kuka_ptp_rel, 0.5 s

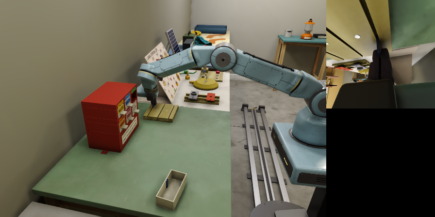R joints 6 65 1 48 -51 81 -103, 749 -146 43, -2 -42 -91, 100 -7 0, 1. Torso joints 504. Base. Camera 522 917 552, 15 -88 -45, -99 -16 -1

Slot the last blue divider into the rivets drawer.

PTP_REL {A1 -1.30, A2 -6.04, A3 0.48, A4 6.30, A5 -0.11, A6 -1.30, A7 -0.44}
GRIP(0.0)
